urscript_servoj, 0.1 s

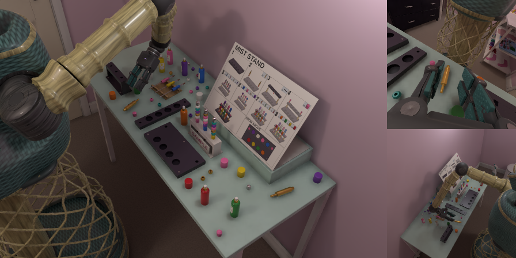R joints 112 -11 36 86 -13 -85 28, 527 123 875, -77 -28 -57, -34 94 0, 40. Torso joints 653. Base. Camera 25 -1104 1901, 39 59 -71, 83 -55 0
servoj([1.9495, -0.1938, 0.6274, 1.5068, -0.2213, -1.4909, 0.4894])
rq_move(165)
set_torso([0.653])
set_base([0.000, 0.000, 0.0000])

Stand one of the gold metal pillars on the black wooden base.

servoj([1.9445, -0.1930, 0.6227, 1.5167, -0.2241, -1.4773, 0.4884])
rq_move(174)
